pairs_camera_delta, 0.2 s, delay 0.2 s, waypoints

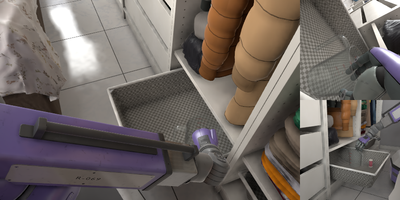R 185 158 886, 31 36 88, -24 -87 43, 30, tips 15 26 122, 21 73 123, 4 68 123, -13 69 120, -27 68 108. Camera 921, 0 -61 -79

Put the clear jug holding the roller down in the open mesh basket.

position x=-7 y=-25 z=-30 grip=+1 thumb thumb_x=+1 thumb_y=-1 thumb_z=+1 index index_x=+0 index_y=-3 index_z=+0 middle middle_x=+0 middle_y=+2 middle_z=+0 ring ring_x=+0 ring_y=+1 ring_z=+0 little little_x=-1 little_y=+5 little_z=+0
